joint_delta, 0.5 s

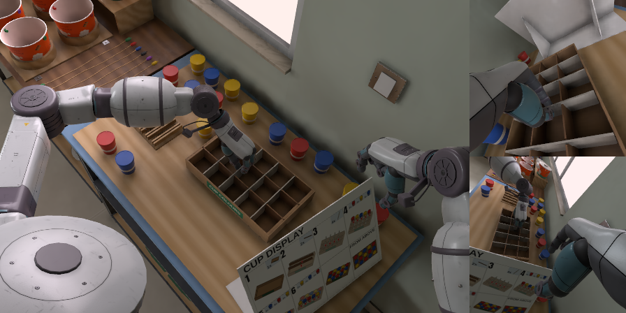R joints 141 73 -78 105 112 -80 -14, 653 -359 390, 0 0 -100, 64 77 0, 48, tips 22 11 153, 22 104 155, 8 55 93. L joints 116 39 -90 94 116 -53 -50, 730 -2 62, 0 -13 -99, 5 99 -13, 0, tips 21 -47 153, 25 -70 155, 9 -56 79. Torso joints 332. Camera 112 -285 1169, 49 24 -84, 48 -88 2

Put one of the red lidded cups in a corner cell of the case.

R501498500499500499501499t500500500i500500500m500500500 L564520507478505464564522t500520500i497481499m500502511 T499
